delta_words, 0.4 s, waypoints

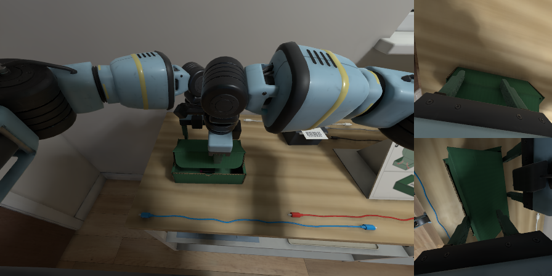R 29 324 254, 1 98 20, 4 -20 98, 58. L -28 388 357, 0 100 -6, 100 0 -2, 79. Base. Camera 453, 0 74 67, 100 0 0

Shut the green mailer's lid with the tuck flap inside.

R down 19 away 2 tipaway 0 close 1 L near 1 tipaway 0 B500500500
